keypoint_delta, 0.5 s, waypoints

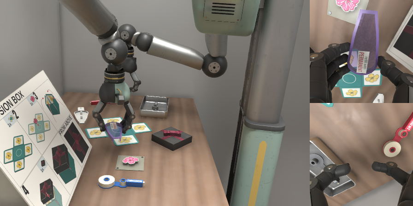R -97 428 1280, 0 100 1, -82 0 57, 34, tips 0 -27 129, 23 101 131, 0 25 131, -23 101 131. L -101 424 915, 1 100 0, -97 1 -25, 48, tips 0 36 144, 23 -26 146, 0 -30 146, -23 -25 146. Base. Camera 504, 2 35 94, 100 -6 0

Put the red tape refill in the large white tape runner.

R383536524476501487521501514t500500500i500502498m500500500r500502498 L500500500514500503487500496t500474492i500515495m500514497r500514496 B500500500
